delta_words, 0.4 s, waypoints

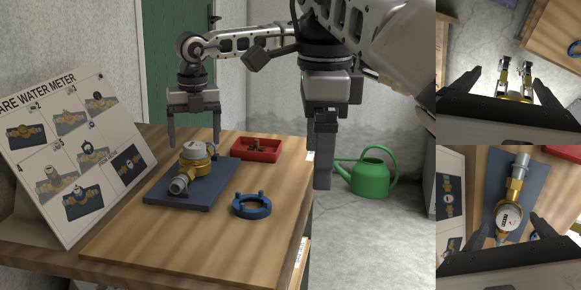R -58 405 1052, 0 100 0, 98 0 18, 88. L 124 254 585, 0 100 0, 10 0 99, 110. Base. Camera 526, 0 37 93, 100 1 0

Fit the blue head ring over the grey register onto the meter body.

R right 42 up 21 near 46 ccw 13 open 12 L right 0 B499500500
